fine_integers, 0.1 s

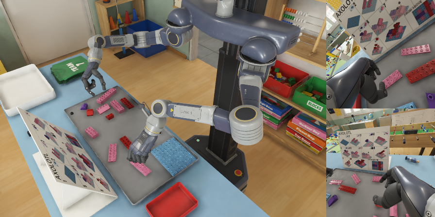R 512 -299 949, -4 68 -73, 99 -5 -10, 26, tips 15 19 124, 15 75 125, 6 44 74, -10 40 66, -21 39 60. L 545 79 845, 0 0 -100, -100 -3 0, 11, tips 18 -29 107, 18 -65 108, 6 -43 74, -10 -40 66, -21 -39 60. Base. Camera 831 625 1649, -45 -60 -67, -78 63 -4
51175,-29949,94922,-18319,-16808,-6249,2580,1512,1872,12413,1506,7521,12498,605,4383,7407,-1004,3988,6614,-2131,3888,5981,54497,7871,84478,-22497,21910,46,1085,1756,-2860,10694,1764,-6549,10778,621,-4341,7413,-1021,-3994,6599,-2106,-3907,5966,0,0,0

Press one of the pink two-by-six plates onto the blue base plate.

51167,-29952,94921,-18314,-16812,-6258,2558,1529,1870,12419,1496,7539,12499,600,4382,7382,-1012,3987,6621,-2103,3891,5990,55036,7729,83292,-23277,21105,0,1104,1763,-2878,10698,1741,-6519,10768,615,-4376,7383,-1039,-3996,6567,-2073,-3912,5969,9,-6,-1
